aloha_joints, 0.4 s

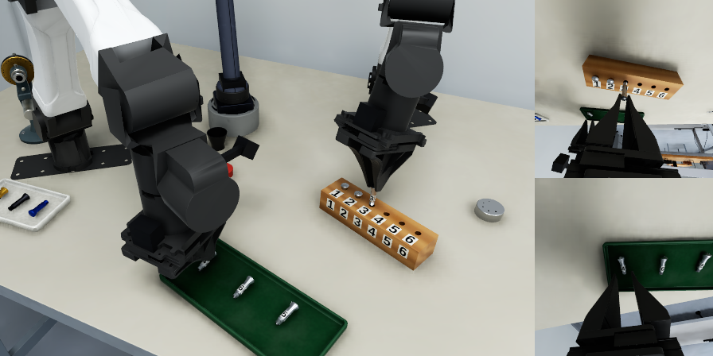R joints 26 24 94 62 90 69, 363 -108 40, 0 0 -100, 69 73 0, 24. L joints 28 1 113 49 78 -33, 331 145 78, 16 -31 -94, 89 46 0, 11. Camera 787 -128 477, -77 19 -61, 24 97 1
[0.484, 0.024, 1.967, 0.852, 1.367, -0.577, 0.14, 0.447, 0.421, 1.639, 1.083, 1.566, 1.202, 0.32]

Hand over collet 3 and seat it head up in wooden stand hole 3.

[0.484, 0.028, 1.999, 0.815, 1.368, -0.579, 0.01, 0.447, 0.421, 1.639, 1.083, 1.566, 1.202, 0.32]
